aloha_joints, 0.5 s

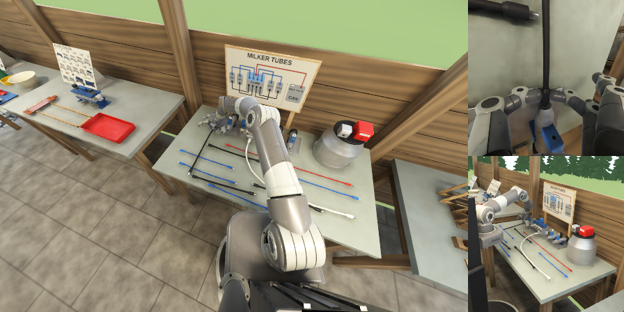R joints -9 73 22 53 -15 47 -68, 794 338 39, 17 39 -91, 31 85 42, 10, tips 0 -19 156, 30 95 176, 0 15 159, -30 95 176. Torso joints 826. Base. Head 2 56. Camera 8 160 863, 56 2 -83, 3 -100 0
[-0.150, 1.281, 0.392, 0.920, -0.254, 0.813, -1.179, 0.07, 0.000, -0.019, 0.156, 0.030, 0.095, 0.176, 0.000, 0.015, 0.159, -0.030, 0.095, 0.176, 0.826, 0.000, 0.000, 0.000, 0.035, 0.978]

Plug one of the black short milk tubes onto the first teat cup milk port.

[-0.147, 1.293, 0.392, 0.885, -0.260, 0.834, -1.194, 0.00, 0.000, -0.003, 0.147, 0.030, 0.096, 0.176, 0.000, -0.012, 0.141, -0.030, 0.095, 0.176, 0.826, 0.000, 0.000, -0.001, 0.035, 0.976]
